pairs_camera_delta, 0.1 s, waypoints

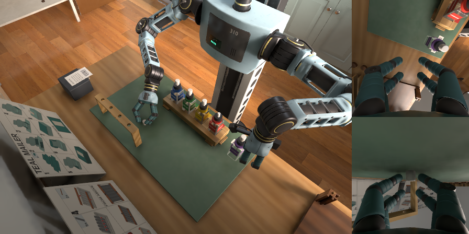R -145 17 979, -22 98 1, 97 22 -14, 30, tips 18 -23 131, 19 23 131, -19 19 130, -19 -19 130. L 233 120 686, 0 56 83, 42 -75 51, 30, tips 19 24 131, 19 -23 131, -19 -23 131, -19 23 131. Base. Camera 1659, 1 -56 -83

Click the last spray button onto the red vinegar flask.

R: position x=+0 y=+0 z=+1 rotation rx=+0.7 ry=+0.2 rz=-0.4 grip=+1 thumb thumb_x=+0 thumb_y=-1 thumb_z=+0 index index_x=+0 index_y=+1 index_z=+0 middle middle_x=+0 middle_y=+3 middle_z=+1 ring ring_x=+0 ring_y=-3 ring_z=+1 | L: position x=+0 y=+0 z=+0 grip=-1 thumb thumb_x=+0 thumb_y=+0 thumb_z=+0 index index_x=+0 index_y=+0 index_z=+0 middle middle_x=+0 middle_y=+0 middle_z=+0 ring ring_x=+0 ring_y=-1 ring_z=+0 | base forward=+1 left=+0 turn_left=+0.0
